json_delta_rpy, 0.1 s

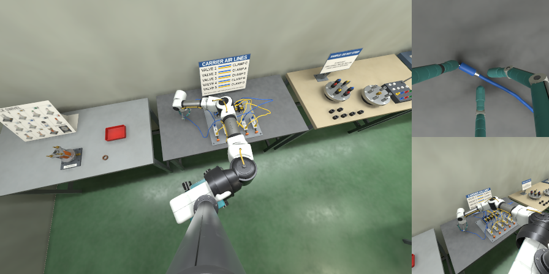R 677 -153 20, 4 2 -100, -88 -47 -4, 45, tips 0 -47 200, 17 10 199, -17 10 200. Base. Head -28 69. Camera 28 -33 1140, 32 -16 -93, -46 -89 0

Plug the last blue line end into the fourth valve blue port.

{"arm": {"position": {"x": 0.7, "y": 0.0, "z": -1.2}}}
